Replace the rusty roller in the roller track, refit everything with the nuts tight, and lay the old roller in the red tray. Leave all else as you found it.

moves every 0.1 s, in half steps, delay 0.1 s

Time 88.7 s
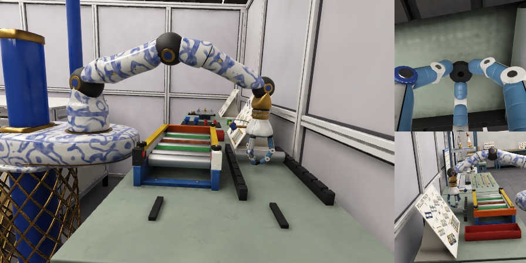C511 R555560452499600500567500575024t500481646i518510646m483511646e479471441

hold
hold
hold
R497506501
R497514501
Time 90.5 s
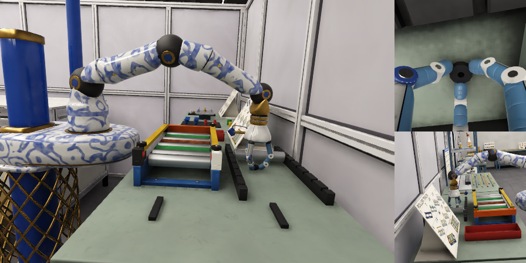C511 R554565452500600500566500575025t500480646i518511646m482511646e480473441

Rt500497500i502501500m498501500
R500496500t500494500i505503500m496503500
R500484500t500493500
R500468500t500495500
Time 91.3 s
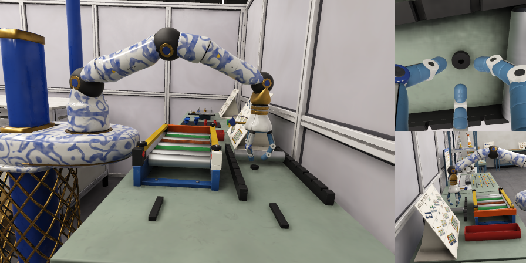C511 R554554452500600500566500575039t500472646i524514646m477514646e477467441

R496394511500512500500
R488400523499528502500e482460517
R480432544499552502500
R472468558501574503500
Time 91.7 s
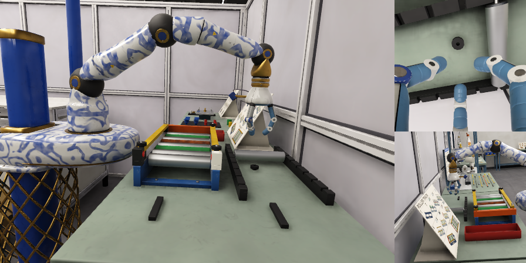C511 R553531454500600500573500568040t500472647i524514646m476514647e473457444

R469488567502584501500
R467498566502582501500
R467500566501584503500
R469500565501584503500
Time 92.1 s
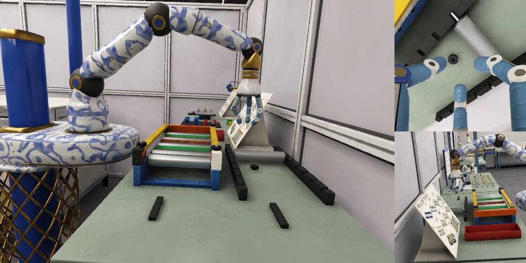C511 R547527468501600500599499514040t500472647i524514646m476514647e469447451

R469500565502582501500
R467498565500582500500
R467498565500584500500e485480537
R469500565502584501500
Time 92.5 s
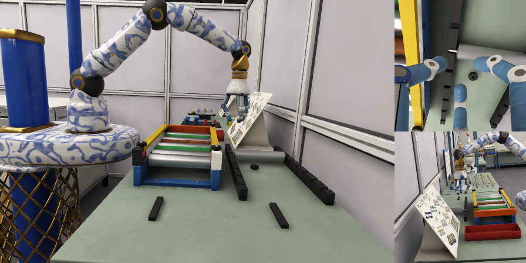C511 R540527482500600500588500452040t500472647i524514646m476514647e465441461

R469500565502584501500
R469498567502582501500
R467500566501582503500
R467500565499584502500
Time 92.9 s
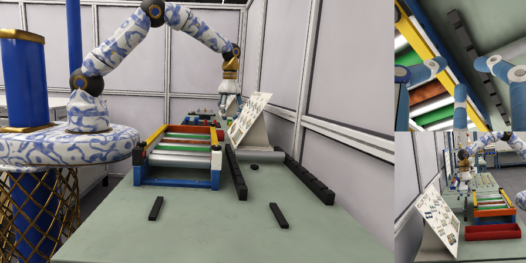C511 R533527497501600500542500409040t500472647i524514646m476514647e461438470

R469500565500584500500
R469498567500584500500
R468502563500580500500
R470510559500576500500
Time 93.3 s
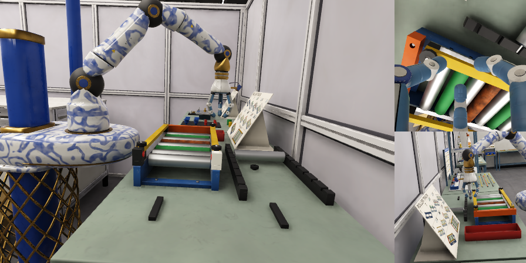C511 R526527512500600500479500402040t500472647i524514646m476514647e457436480

R478522545502558501500
R486532529502538501500
R495524513500520500500
R499508504
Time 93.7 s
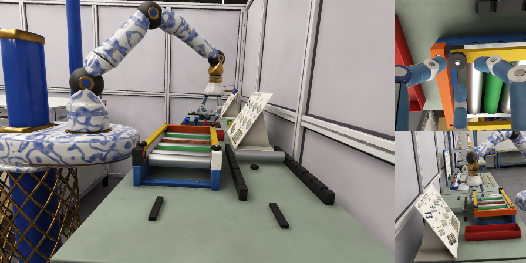C511 R521532522500600500439500421040t500472647i524514646m476514647e455436487

hold
hold
hold
hold
R500512500e509504495
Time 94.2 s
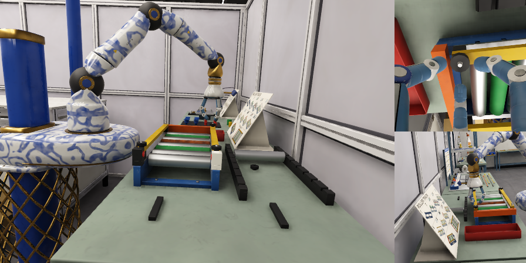C511 R521533522500600500437500423040t500472647i524514646m476514647e455436488

R500524500
R500524500
R500518500
R500514500
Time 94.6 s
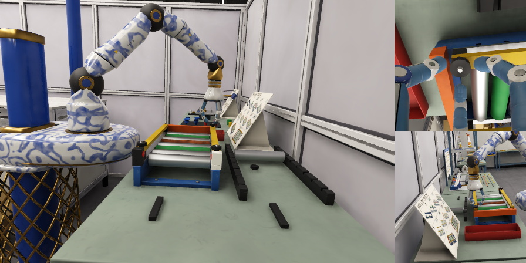C511 R521537522500600500437500423040t500472647i524514646m476514647e457438488

R500512500
hold
hold
hold
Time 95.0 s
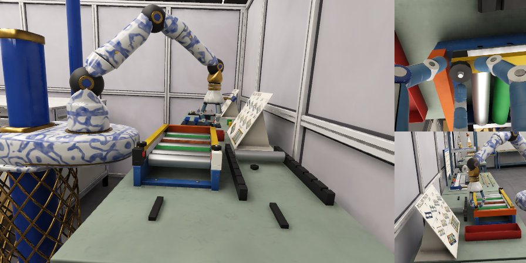C511 R521539522500600500437500423040t500472647i524514646m476514647e458438488

hold
Rt500504500i498498500m503498500
R501500498500498500500t500506500i496497500m505497500
Rt500506500
R500500500500498500500t500504500i496498500m504497500
R497500501500496500500t500502499i498499499m502498499
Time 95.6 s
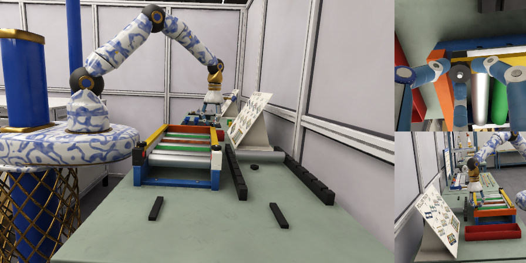C511 R521539522500600500438500422030t500478647i521512646m480512647e458438488

R498500499500488500500t500507497i493496497m508495496
R500498500500450500500t500509496i491494496m510494495
R500498500500406500500t500507497i493496497m508496496
R501498498500388500500t500508497i492495497m510495496
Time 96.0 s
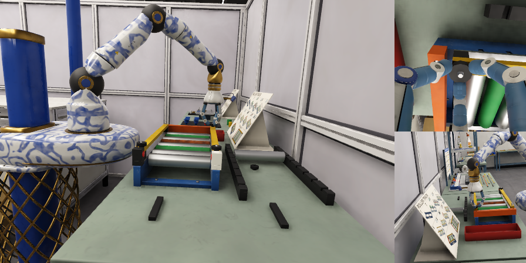C511 R521539522500600500462500408024t500480646i517511645m482510646e458439487

R500498500500384500500t500509496i491494495m512494494
R500498500500382500500t500510495i489492494m514494493e515506469
R500498500501382498500t500511495i488491493m515493492
R500498500501384498500t500512495i487491493m516492492
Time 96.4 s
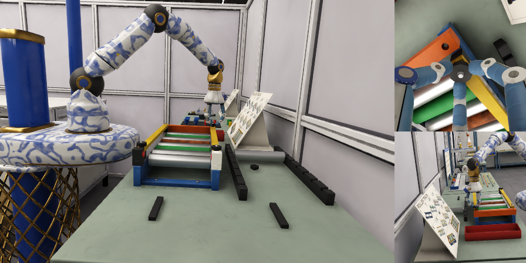C511 R521540522500600500547500412023t500481646i517511645m482509646e461440482

R500496500500384500500t500513494i485490492m517491491
R500496500500384500500m518491491
R500498500500384500500m517492491e517514468
R500498500500382500500t500512494i486490492
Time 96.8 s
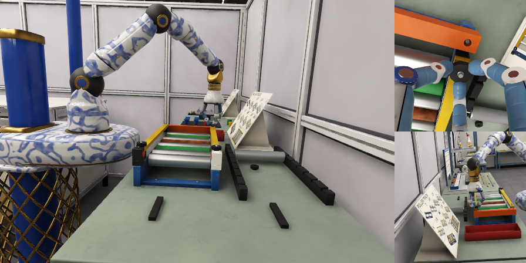C511 R521540522500600500598500482023t500481646i517511645m483509645e464441476

R500496500500384500500t500511495i487490492m516493492
R500496500500384500500
R499498502500384500500i488491493m515494493
R499496502500382500500t500511495e518520471
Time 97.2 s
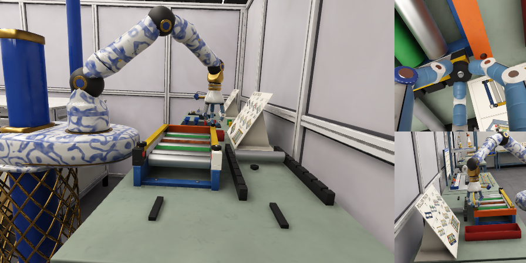C511 R521540522500600500576500565023t500481646i517510645m483509646e468445470

R500496500500384500500t500510495
R498498499501384498500
R497496501501384498500t500510496i488492494m514494494
R498496499500384500500e516526476
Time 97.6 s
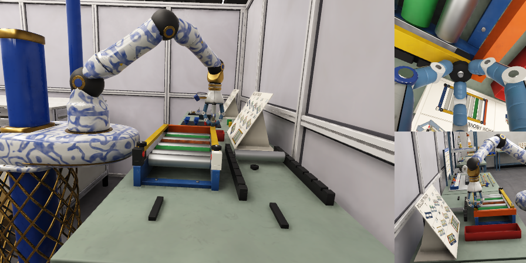C511 R521540522500600500497500600023t500481646i517510645m483510646e471449464

R498498499500384500500
R498498499498382499500
R498498499499382497500t500508496i490492495m512495494e515526480
R499498497501384498500t500507497i492493496m511496495
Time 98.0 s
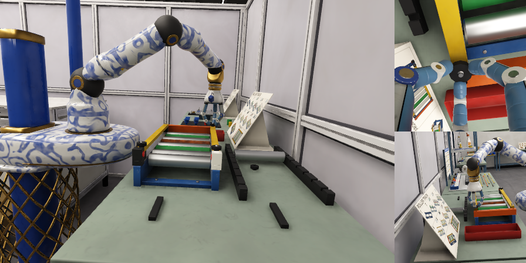C511 R521540523500600500420500560023t500481646i517511645m483510646e475454460

R499498497500384500500t500506498i493494497m509497496
R499498497498384499500t500505498i494495497e513528484
R499498497499392497500m509498496
R501498498500434500500t500505498i495496497m508498497
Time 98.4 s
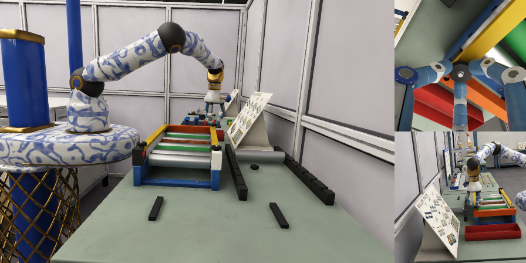C511 R521539523500600500403500476024t500480646i517510646m482510646e478461456

Rt500504498i496496498m507499497
R501498498500498500500i497496498
Rm507498497
Rt500503499i497497499m506498498
Rt500501499i499499499m502499499
Rt500499500i501500500m499500500
R501498498500504500500t500499500i501501500m499501500
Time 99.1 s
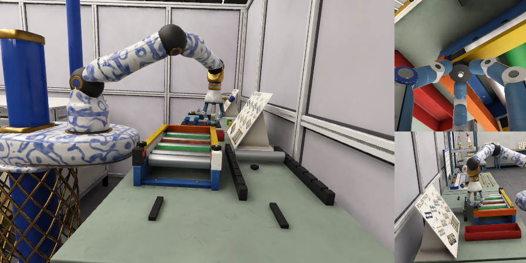C511 R521539523500600500409500458025t500480646i518511646m482510646e479462455

R501500498500512500500t500498500i502501500m499501500
R498500499500552500500t500497500i503501500m499502500
R498500499500594500500t500494500i505503500m496503499e492480510
R500498500500614500500i504502501
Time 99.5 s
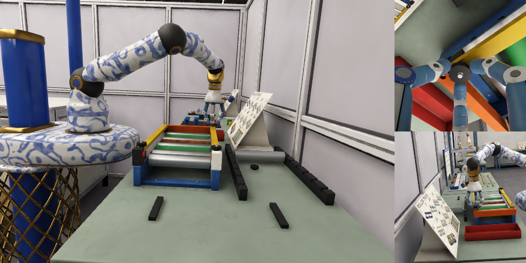C511 R521539522500600500403500475030t500477646i520512646m480512647e478461455

R499500502501618503500m497502500
R499500502501616503500
R500498500500614500500i501500500e487476516
R500498500500614500500
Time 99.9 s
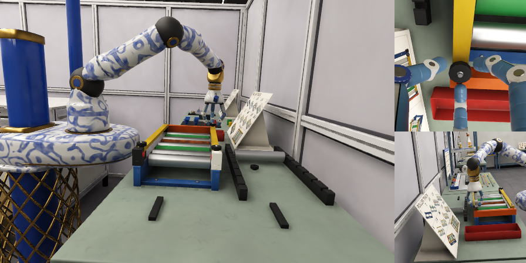C511 R521539522500600500419500559039t500473646i523514647m476514646e475455459

R498500499501616503500
R500500500501618503500
R500498500499616502500e485480522
R500498500499616502500
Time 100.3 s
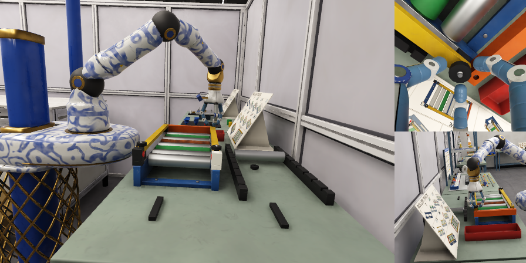C511 R521539522500600500494500600039t500472646i524514646m476515647e472450463

R500500500500616500500
R500500500500616500500
R498500499500618500500e485484520
R500500500502616501500
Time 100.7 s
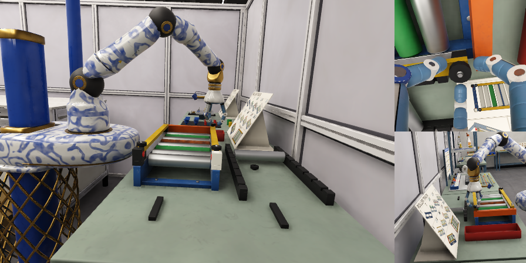C511 R521539522500600500574500567039t500472646i524514646m476515647e468445469

R501500498502616501500
R500498500499616502500
R497498501499616502500
R498500499500616500500
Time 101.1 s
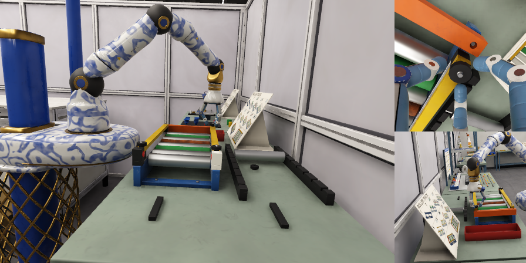C511 R521539522500600500599500484039t500472646i524514646m476515647e465442475

R500500500500616500500
R500500500500614500500e489494522
R500500500500616500500
R499500497500616500500
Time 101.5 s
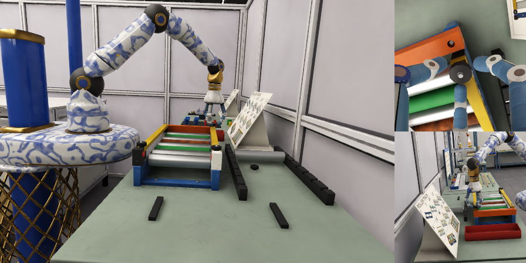C511 R521539523500600500550500414039t500472646i524514646m476515647e462440480

R500500500500614500500
R500500500500618500500
R500498500500608500500
R500498500500566500500
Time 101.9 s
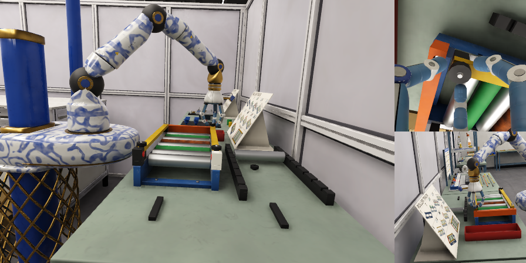C511 R521539522500600500464500407039t500472646i524514646m476515647e458439486

hold
hold
hold
Rt500505500i496498500m504497500
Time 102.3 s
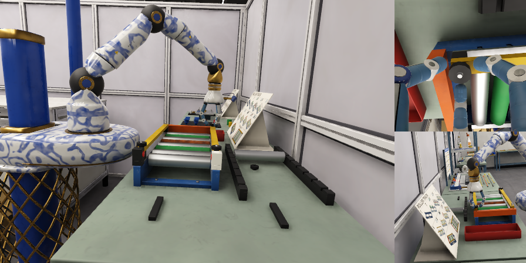C511 R521539522500600500438500421039t500472646i524514646m476515647e457439489

hold
R500498500500498500500i496498500m504497500
R500498500500496500500i498499500m502499500
Rt500504499i494497498m506497498
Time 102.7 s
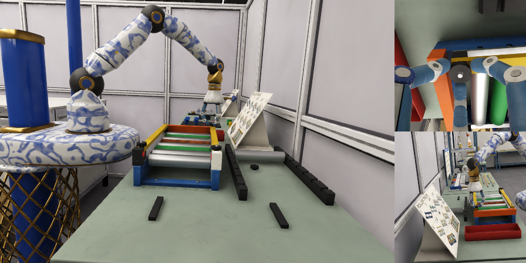C511 R521539522500600500439500421030t500477646i520512646m480512647e457439489

R498500499500490500500t500502500i498499500m502499500
R498500499500450500500t500504499i495497498m505497498e509502482
R500500500500406500500t500509496i489494495m511494495
R501500498500386500500t500515493i482489490m518490490
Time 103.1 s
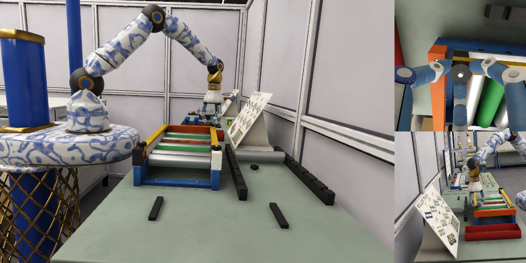C511 R521539522500600500463500407026t500479646i518511646m482510646e458439487

R500500500500384500500
R500498500500382500500t500512494i485489491m517493491
R500498500501384498500m516494492e516506470
R500498500501384498500t500511495i486489492
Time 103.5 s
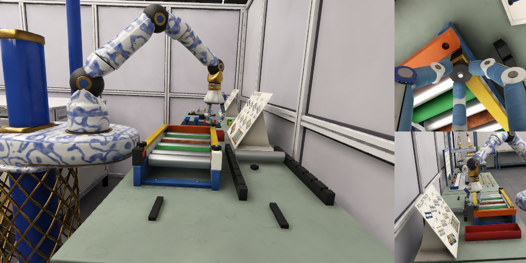C511 R521539522500600500549500413023t500481645i516511645m483508645e461440482

R500498500500382500500m516494492
R500498500500382500500i485488491m517494492
R500498500500384500500
R500498500500382500500e519516469
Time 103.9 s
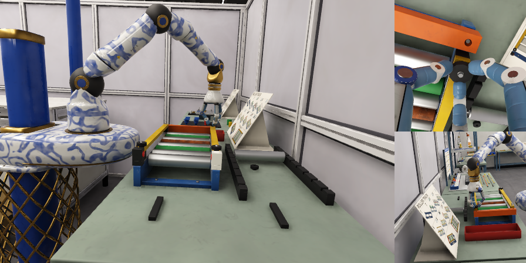C511 R521539522500600500599500483023t500481645i517510645m483509645e464441476

R499498502500384500500
R497498501500384500500
R497498501500382500500i486489492m516495492
R497498501500384500500
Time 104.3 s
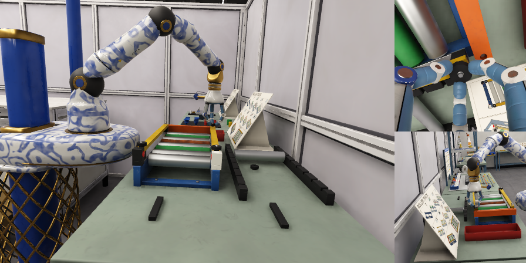C511 R521539522500600500574500567023t500481645i517510645m483509646e468445469

R497498501500384500500e518524471
R498498499500382500500
R498498499500384500500
R496500500501382498500
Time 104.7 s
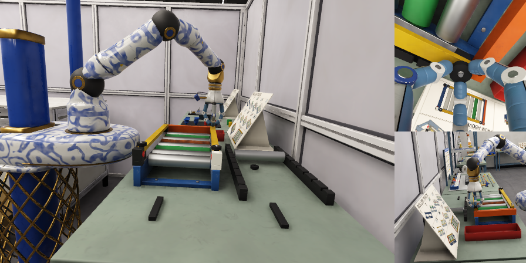C511 R521539522500600500495500600023t500481645i517510646m483510646e472450464

R496500499501384498500t500510496i487489492m515495493
R496498499498384499500e515528478
R496498499498384499500
R497500497500384500500m515496493
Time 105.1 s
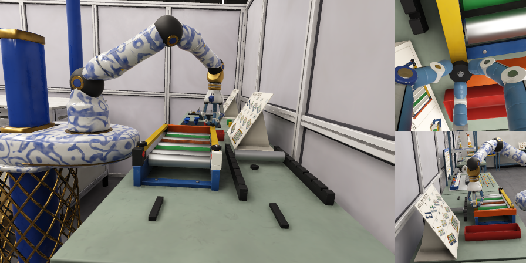C511 R521539523500600500419500559023t500480646i517510646m483509646e475455459

R497500497500382500500t500510496i488490493
R497500497499384497500m514497493e514528482
R499500497499392497500t500509496i489491494m514497494
R499500497500432500500m513497494
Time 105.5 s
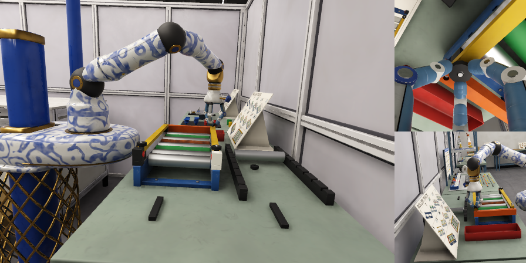C511 R521540523500600500403500475023t500480646i517509645m484510645e478461455

hold
Rt500509496
hold
Rt500507497i491493495m509498496
Rt500502499i497498499m503499499
Rt500499500i501500500m499500500
Rt500499500i501501500m499501500
R499500497500512500500t500498500i502501500m499501500
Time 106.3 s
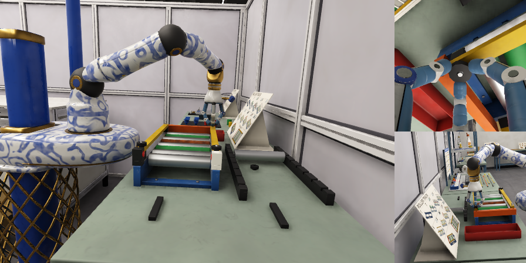C511 R521539523500600500410500456026t500478646i518510646m482510646e479463454

R499500497500554500500t500498500i502501500m499502500
R501500498499596502500t500495500i504502500m496503500
R500498500499612502500t500495500i504502500m495503500e491478516
R499498502499616502500i503502500
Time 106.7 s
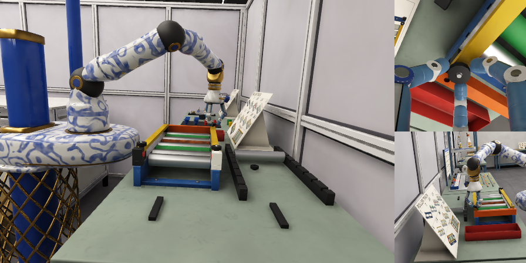C511 R521539522500600500400500505033t500475646i521512646m480512646e477459456

R497500501501616503500
R500500500500616500500
R500498500500616500500i501501500e486478518
R500498500500616500500
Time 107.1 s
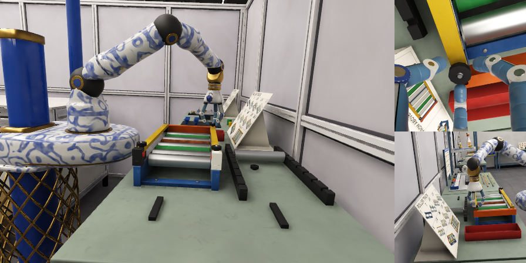C511 R521539522500600500441500581039t500472646i523513646m476514646e474454460

R500500500501618503500
R499498502501616503500
R500498500499616502500e487480523
R500500500500616500500
